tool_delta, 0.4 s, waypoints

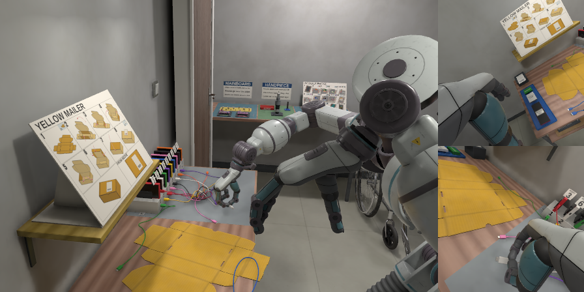R 58 778 1335, 17 98 -8, -95 15 -27, 0, tips 25 48 134, 29 64 136, 9 56 80. L 152 346 539, 0 100 0, 100 0 -8, 119, tips 21 14 152, 30 -130 154, 6 -130 154. Base. Camera 825, 1 35 94, 100 -2 0

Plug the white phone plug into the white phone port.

R476505474518508529501t500506497i500494496m500499505 L500500500500500501500 B500500500
